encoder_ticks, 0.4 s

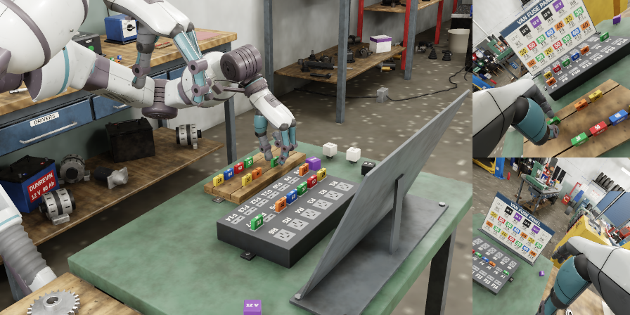R joints 124 19 -60 111 63 -115 77, 652 70 365, 0 0 -100, 100 0 0, 119, tips 21 -14 152, 30 130 154, 6 130 155. L joints 21 57 25 123 58 -81 14, 576 505 46, 0 0 -100, -100 4 0, 8, tips 21 -38 153, 24 -78 155, 9 -55 93. Torso joints 384. Base. Camera 1252 -545 620, -55 72 -42, 81 59 -5
3454,2267,1366,3310,2768,737,2922,119,21,-14,152,30,130,154,6,130,155,2283,2692,2328,3451,2703,1130,2202,8,21,-38,153,24,-78,155,9,-55,93,384,0,0,2048

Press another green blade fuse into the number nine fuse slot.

3453,2267,1366,3310,2768,737,2922,119,21,-14,152,30,130,154,6,130,155,2282,2692,2328,3453,2702,1129,2203,0,22,-44,153,24,-72,155,9,-54,93,384,0,0,2048
